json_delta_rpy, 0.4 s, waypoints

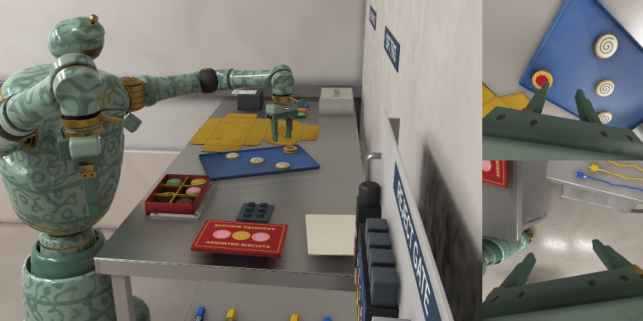R 641 -437 269, 0 1 -100, 71 -70 -1, 110. L 531 555 73, 1 -2 -100, -42 -91 2, 51. Base. Camera 1315 -1041 651, -48 80 -35, 86 50 -3

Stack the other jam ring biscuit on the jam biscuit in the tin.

{"right": {"position": {"x": -0.6, "y": 0.4, "z": -1.1}, "rotation": {"roll": 0.0, "pitch": -0.6, "yaw": 0.3}}, "left": {"position": {"x": 15.0, "y": 45.8, "z": -22.0}, "rotation": {"roll": 0.5, "pitch": -0.1, "yaw": 0.0}}, "base": {"forward": -0.1, "left": 0.0, "turn_left": 0.0}}
